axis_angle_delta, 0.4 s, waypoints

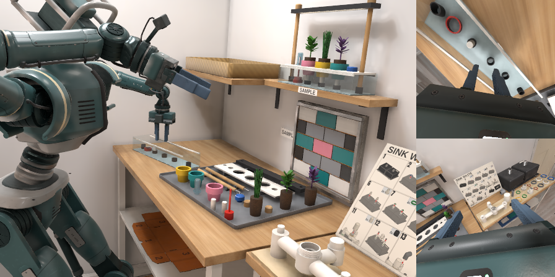R 480 -304 424, 91 7 -40, 8 -100 0, 110. L 213 576 90, 0 0 -100, 98 -18 0, 32. Base. Camera 560 -1116 517, -8 97 -24, 99 9 5

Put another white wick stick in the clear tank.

left position: 8.1 -13.0 1.0; rotation: -0.01 0.02 1.00 11.0
base: 0.0 0.0 0.0
